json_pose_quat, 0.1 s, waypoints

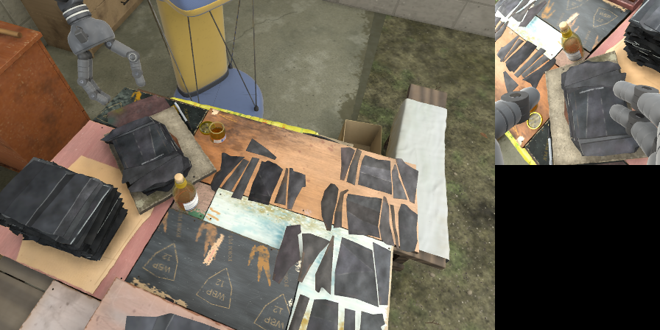R 481 -586 1004, 63 -1 -78, -33 -91 -25, 84, tips 0 -56 177, 15 51 178, -15 51 178. Camera 1189 -717 1651, -41 32 -85, 62 78 0
{"arm": {"position": [0.481, -0.586, 1.004], "rotation": [0.066, -0.921, 0.201, -0.329], "gripper": 0.084, "thumb": [0.000, -0.056, 0.177], "index": [0.015, 0.051, 0.178], "middle": [-0.015, 0.051, 0.178]}}

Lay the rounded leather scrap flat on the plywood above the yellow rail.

{"arm": {"position": [0.498, -0.589, 0.995], "rotation": [0.122, -0.884, 0.298, -0.339], "gripper": 0.072, "thumb": [0.000, -0.045, 0.177], "index": [0.015, 0.044, 0.178], "middle": [-0.015, 0.044, 0.178]}}
